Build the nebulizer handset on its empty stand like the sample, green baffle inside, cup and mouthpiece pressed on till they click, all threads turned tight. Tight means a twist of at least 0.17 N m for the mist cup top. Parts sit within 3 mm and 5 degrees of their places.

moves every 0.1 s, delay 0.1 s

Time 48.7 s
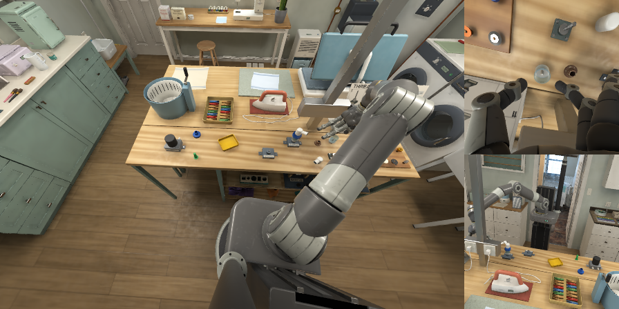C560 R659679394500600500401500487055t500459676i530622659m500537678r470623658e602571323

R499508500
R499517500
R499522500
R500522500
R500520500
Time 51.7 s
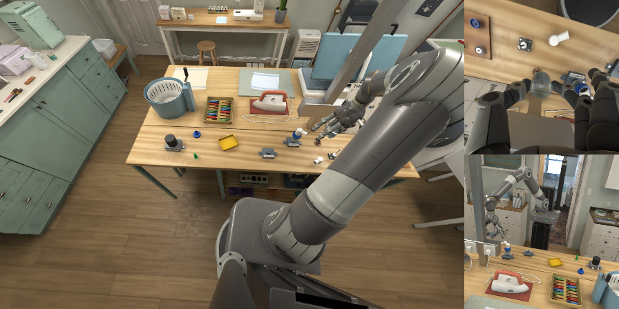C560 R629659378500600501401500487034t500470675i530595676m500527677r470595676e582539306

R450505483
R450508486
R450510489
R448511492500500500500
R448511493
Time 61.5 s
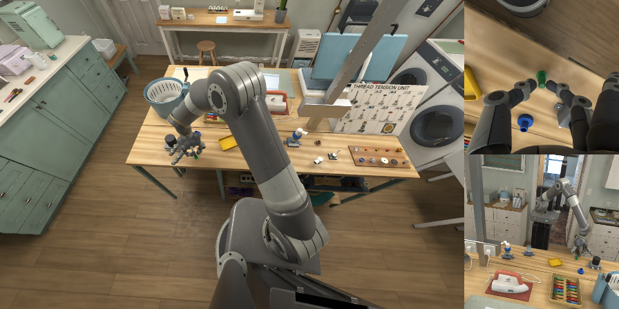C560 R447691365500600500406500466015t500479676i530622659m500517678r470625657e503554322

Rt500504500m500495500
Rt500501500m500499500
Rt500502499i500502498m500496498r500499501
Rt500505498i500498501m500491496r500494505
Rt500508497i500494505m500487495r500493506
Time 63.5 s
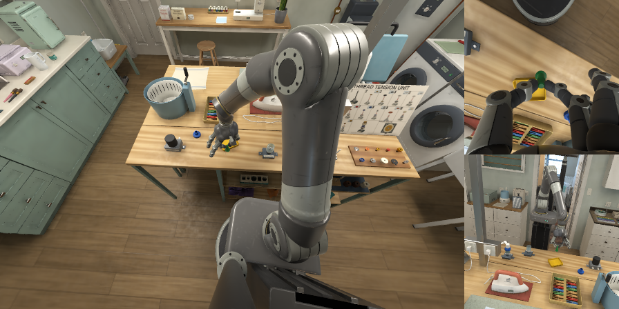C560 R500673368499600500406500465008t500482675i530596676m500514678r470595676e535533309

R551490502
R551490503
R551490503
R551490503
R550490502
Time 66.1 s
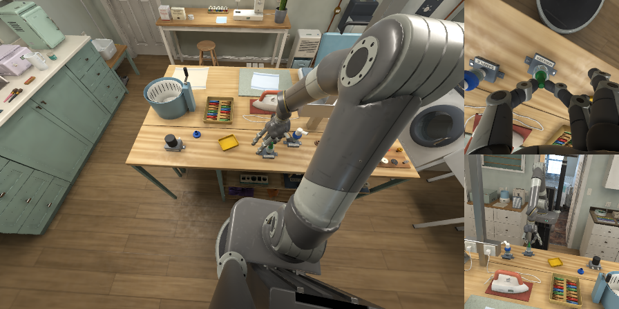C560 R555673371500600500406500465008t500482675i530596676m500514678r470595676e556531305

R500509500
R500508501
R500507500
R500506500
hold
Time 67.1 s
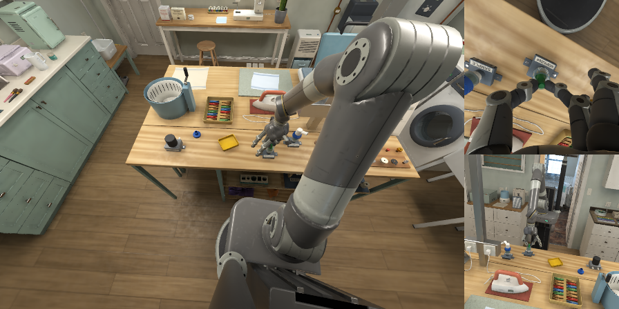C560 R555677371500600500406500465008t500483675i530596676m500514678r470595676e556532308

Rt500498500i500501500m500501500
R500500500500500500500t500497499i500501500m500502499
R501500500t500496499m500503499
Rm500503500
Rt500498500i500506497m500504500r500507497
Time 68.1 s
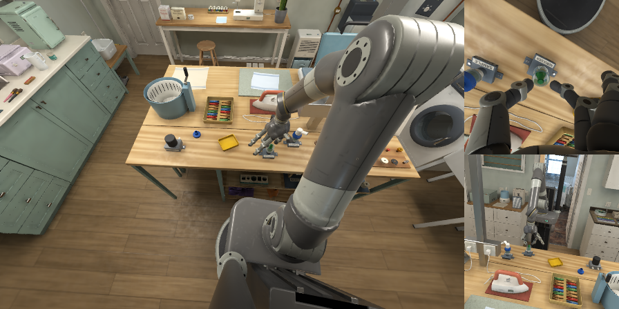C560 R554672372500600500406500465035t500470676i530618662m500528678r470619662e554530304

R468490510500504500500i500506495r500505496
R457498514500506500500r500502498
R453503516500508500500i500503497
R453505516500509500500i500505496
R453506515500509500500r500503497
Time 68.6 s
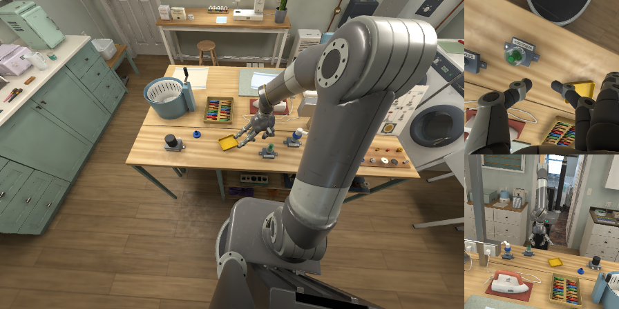C560 R532670379500600500403500477037t500469676i530622660m500529678r470622660e546532309

R453506515500509500500i500503497
R452505515500510500500
R453505515500511501500
R453505516501511501500
R453505516501511500500
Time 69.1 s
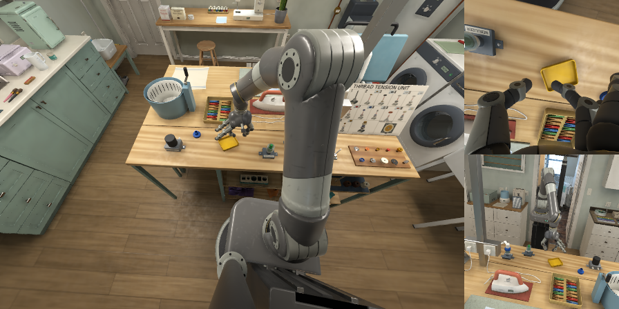C560 R506673387500600499400500497037t500469676i530625657m500529678r470622660e534539318

R452505515501511500500
R452505515500511501500
R454505515500511501500
R454506515501510500500
R453506515501510500500
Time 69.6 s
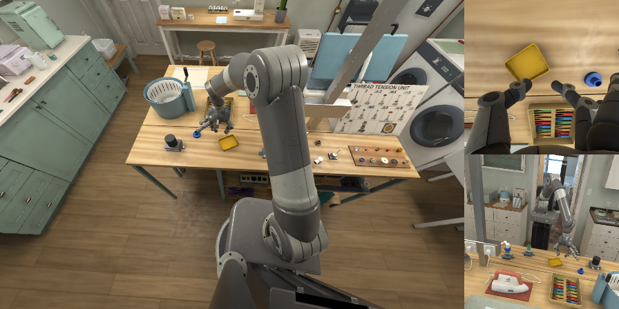C560 R480676396501600499402501518037t500469676i530625657m500529678r470622660e519550326

R452505515501510501500
R453505516501509501500
R454505515500508500500
R457506514500507500500
R462507512501505501500
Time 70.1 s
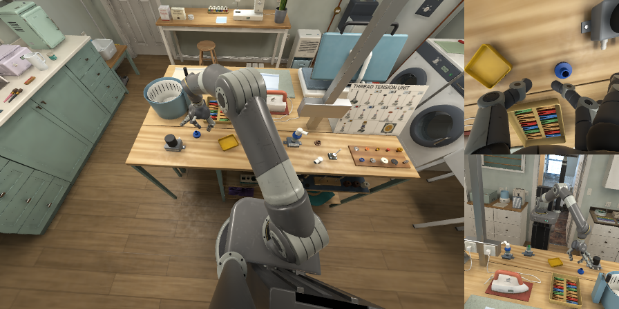C560 R454679404501600499406501535037t500469676i530625657m500529678r470622660e504566332

R471510509501504501500
R480512507501503501500
R488512505
R495509502
R499505500
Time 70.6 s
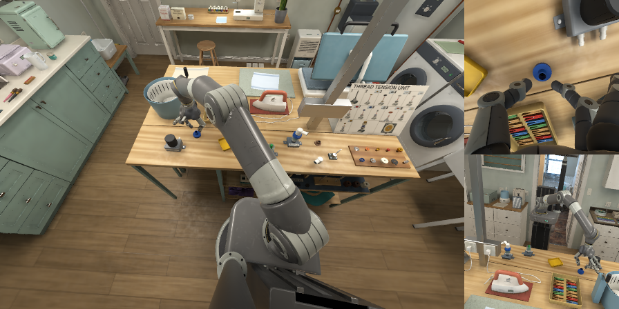C560 R444685407500600500408500539037t500469676i530625657m500529678r470622660e497576334

R499502500
R500501500500500500500
hold
hold
hold
R501505500
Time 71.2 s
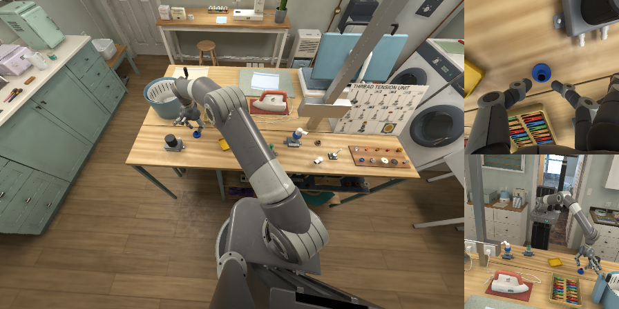C560 R444686407500600500408500539037t500469676i530625657m500529678r470622660e497577334

R501510499
R500513499
R500513499
R500512499
R500510500t500504500m500496500r500503497
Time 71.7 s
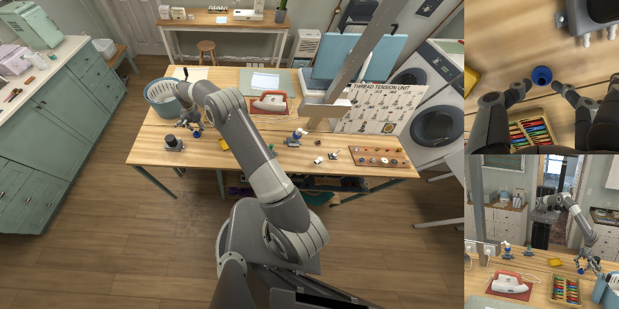C560 R444692407500600500408500539037t500469676i530625657m500529678r470622660e496580335

R500507500t500505500m500495500
R499504499t500505500
Rt500505500m500495500
Rt500505500m500495500
Rt500505500
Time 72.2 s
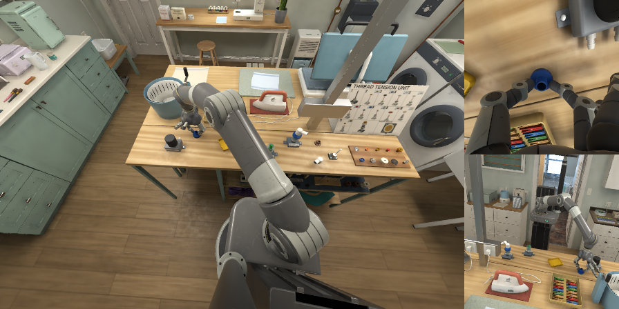C560 R444694407500600500408500539026t500475676i530625657m500524678r470621660e496581336

Rt500505500m500495500
Rt500504499i500499501m500494498r500503497
Rt500513495i500494505m500479492r500500499
Rt500522490i500493506m500466483r500497503
Rt500525488i500492506m500463480r500494505
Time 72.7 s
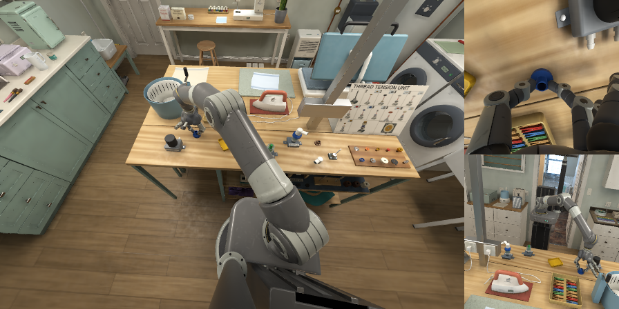C560 R444694407500600500408500539018t500478676i530622659m500520678r470619662e496581336

R501498500t500526488i500492506m500462480r500494505
R501493500t500525489i500492506r500493505
R502487500i500492505r500494504
R509482497500498500500i500492505r500496503
R518479494500495500500i500492505r500495503
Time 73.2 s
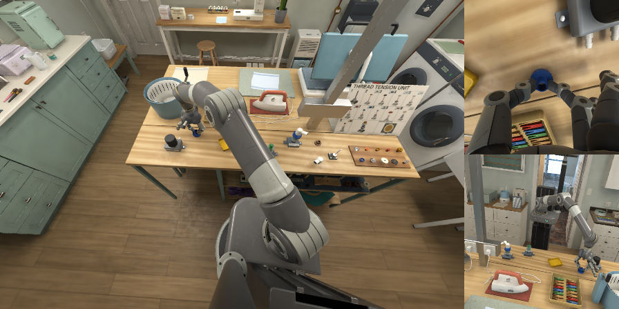C560 R445690407500600500408500538016t500480675i530609668m500519677r470610669e498576335

R532480490500492500500i500492505e518466491
R543485487500490500500i500492505r500498501
R548489485500488500500i500493504r500497502
R549490485499486500500
R548490484499485499500
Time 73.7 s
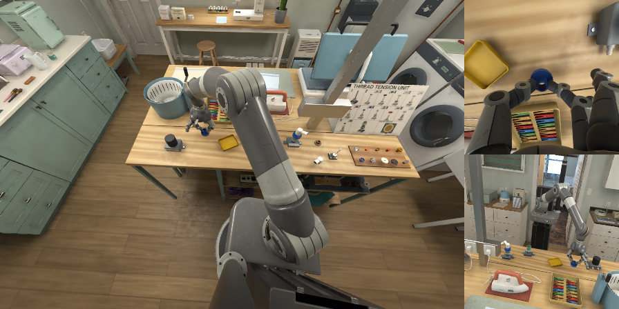C560 R465682400499600501402499521016t500480675i530598675m500519677r470605672e512557330

R547490484499484499500r500499500
R547490485499483499500
R547490486499483500500
R547491486500483500500i500499500r500497501
R546491485500483499500
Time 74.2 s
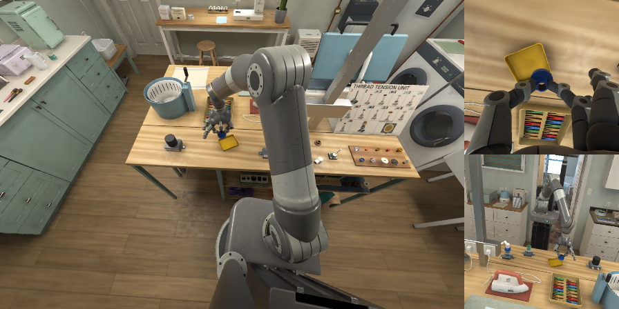C560 R491677392499600500401499489016t500480675i530597676m500519677r470603673e529544323

R545490485499483499500i500499500r500495502
R545490486499483500500t500524489i500498500r500495502
R546491486499483500500
R548491485499483499500
R548490485500483499500
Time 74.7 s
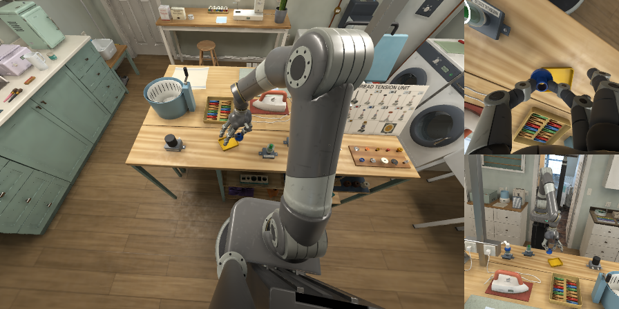C560 R516671384500600500410500457016t500480675i530594676m500519677r470596676e544536314

R547490485500484500500
R547490484499485500500
R547491485499486500500
R544492486499489500500
R539494487500491499500
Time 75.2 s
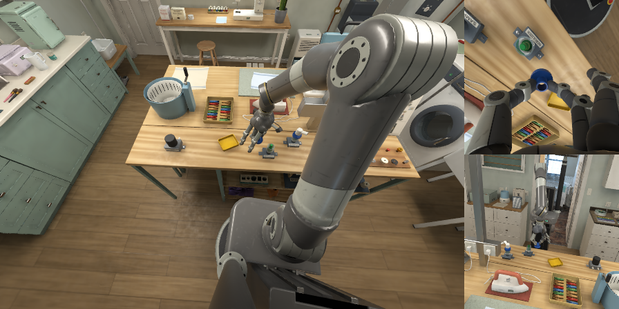C560 R542666376499600500426500432016t500480675i530594676m500519677r470596676e555530303

R531500490500493499500
R523505492499495500500
R514508496
R508508499500500499500
R503506499
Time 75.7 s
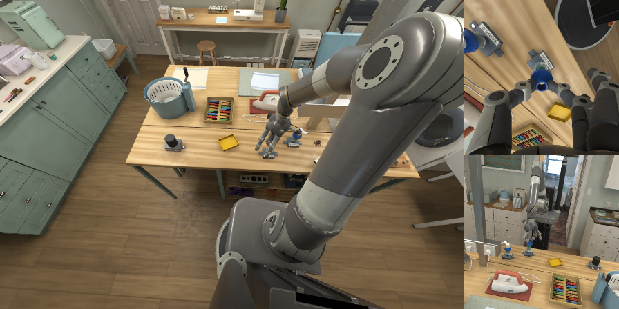C560 R556668371499600500433499426016t500480675i530594676m500519677r470596676e559529301

hold
R500501500
hold
hold
hold
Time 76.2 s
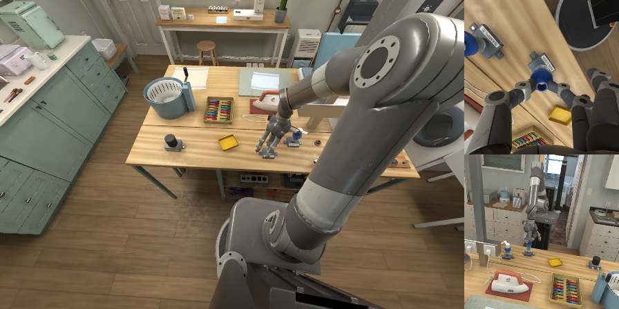C560 R556669371500600500433500426016t500480675i530594676m500519677r470596676e559530302

hold
R499503500t500528487i500501500m500456475
R498507500t500531484m500452470e498502505
R499508500t500532483m500451469r500499501e498502506
R500508499e500502505
R500508499e501503505
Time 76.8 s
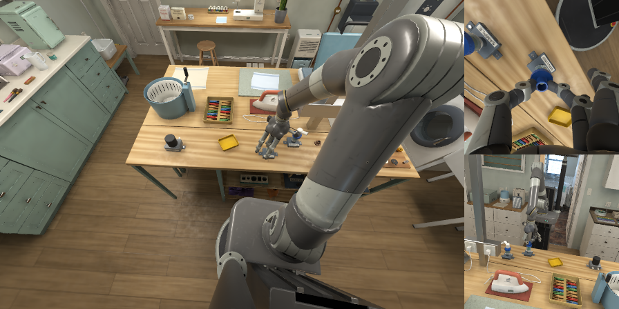C560 R556672371500600500433500426016t500480675i530595676m500519677r470595676e559531304

R500508500500501500500e501503505
R500505500500511500500e498501503
R499502499500523501500e494500502
R499502500500536500500
R499502500500547500500
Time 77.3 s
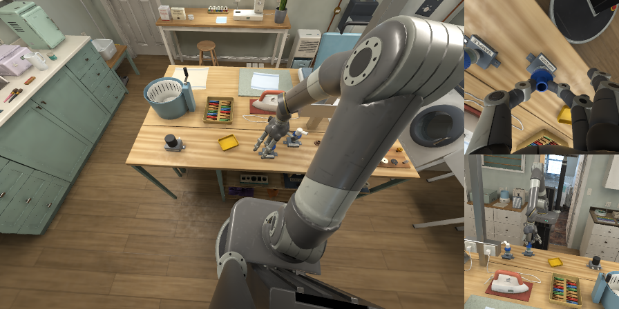C560 R556674371500600500413500451016t500480675i530595676m500519677r470595677e557531306

R499501500500551500500
R498501500500552500500
R498502500500552500500
R498502501500552500500
R499501501500552500500
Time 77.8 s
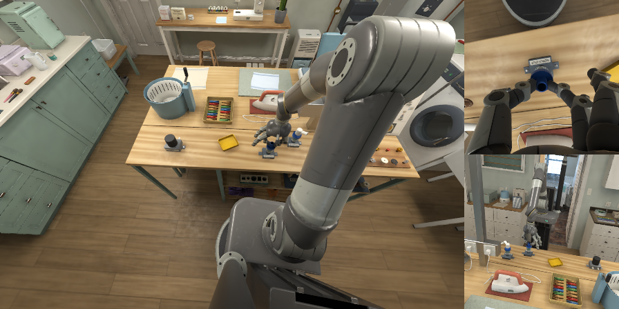C560 R556674372499600500411499545016t500480675i530595676m500519677r470595677e550531307

R499501501500552500500
R499502501499552500500
R499501502499552500500
R499501502500552499500
R499501501500552499500
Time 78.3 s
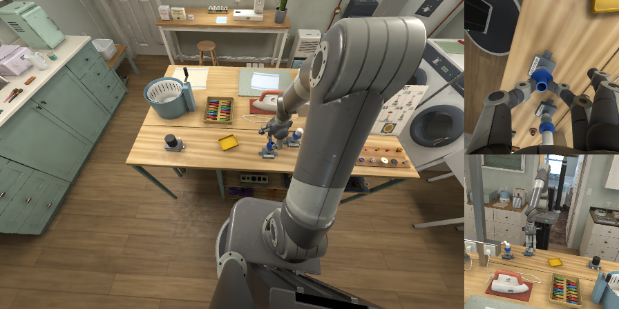C560 R556675371500600500488500599016t500479675i530595676m500518677r470595677e543531307

R500501501500552500500
R501501502500552500500
R501501501500552500500e482504504
R501501501500552500500
R501501501500552500500
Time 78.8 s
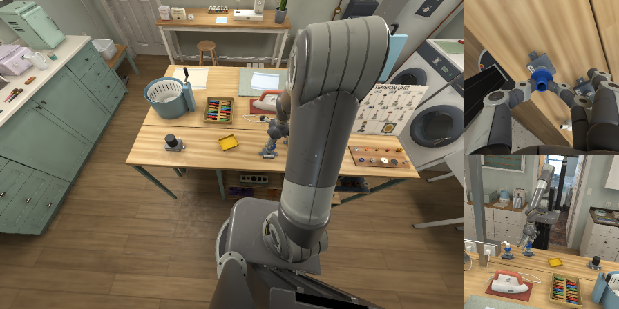C560 R556675371500600500576500565016t500479675i530595676m500519677r470595677e535532308

R501501501500552500500
R501501501500552500500
R501501501500552500500
R501501500500552500500
R501501500500552500500
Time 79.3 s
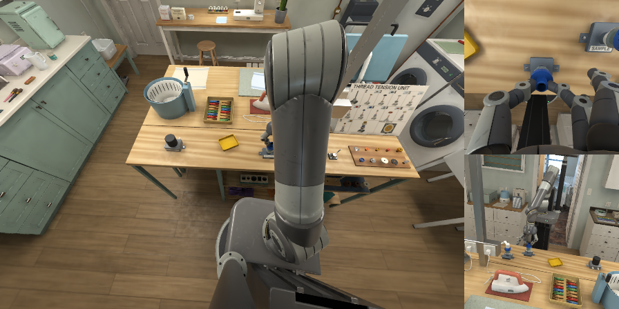C560 R556675371500600500596500473016t500479675i530595676m500519677r470595677e525535310

R501501500500552500500
R501501500500552500500
R501501500500552500500e474513505
R501501500500551500500
R501501499500542500500
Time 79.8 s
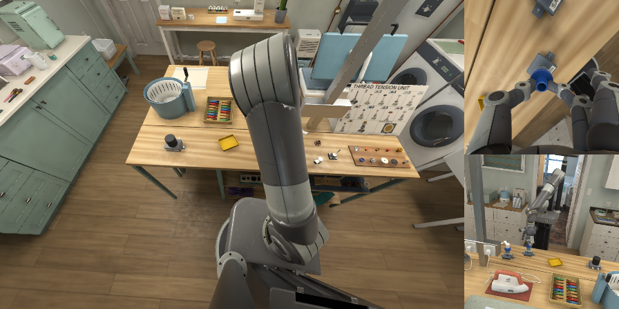C560 R556675371500600500531500405016t500480675i530595676m500519677r470595677e512541311

R500501499501529500500
R500501499501516500500
hold
hold
R500500500t500525489m500462480
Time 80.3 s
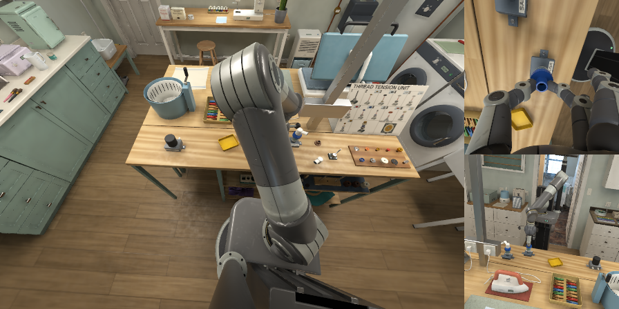C560 R556675371500600500504500400016t500479675i530595676m500519677r470595677e508543312

R500499500500499500500t500509497m500486495
R500498500t500499500m500500501
R500498500500498500500t500498500m500502500
R500498500500496500500t500497499m500502499
R500498500500493500500m500502499
R501498500500485500500t500498500
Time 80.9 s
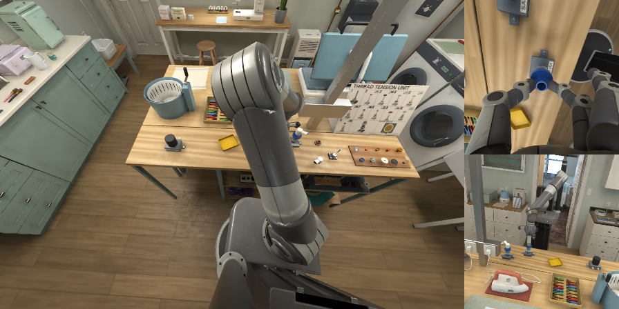C560 R556674371500600500509500400022t500476675i530595676m500522677r470595677e509542311

R501499500500476500500t500499500
R500500500500463500500t500498501i500513493m500502501r500514493
R500500500500453501500i500517491m500502501r500520488
R500500500500449501500t500498501i500517490m500502501r500521487
R501500500500449500500i500515490m500502500r500516488
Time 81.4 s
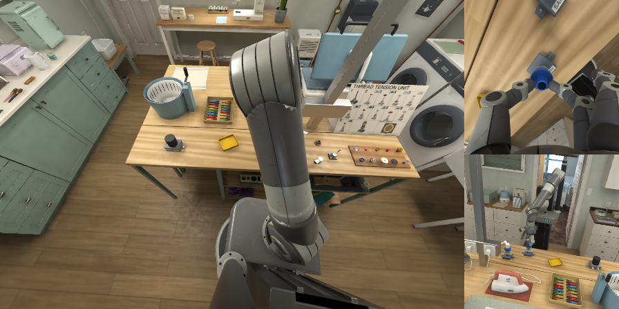C560 R556674371500600500568500426027t500474675i530608669m500524678r470609669e520537310

R500500500500449500500i500513490r500511491
R499500500500449500500t500499500i500510492m500501500
R500500500500449500500r500503497
R501500500500449500500
R501500500500449500500
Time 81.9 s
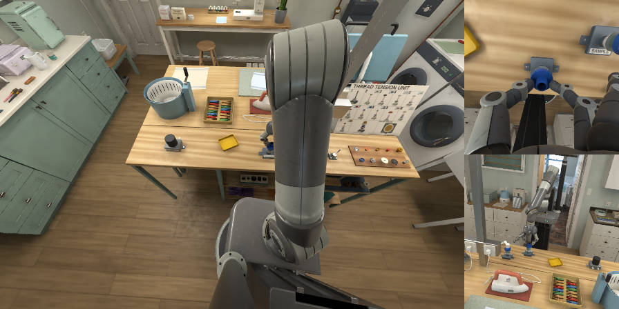C560 R556674371500600500599500516029t500473676i530623658m500525678r470618663e530533308

R500499500500448501500i500501499r500507494
R500500500500449501500
R501500500500449500500r500508493
R500500500500449500500r500503497
R499500500500448500500
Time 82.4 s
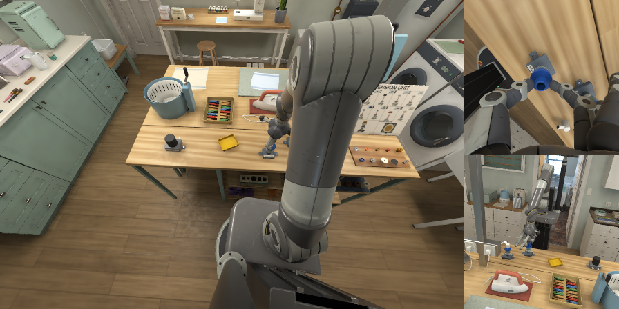C560 R556674371500600500540500591030t500473676i530624657m500525678r470625657e540531307

R500500500500449500500
R500500500500449500500
R500499500500448500500
R500499499500449500500e510499499
R500500499500449500500
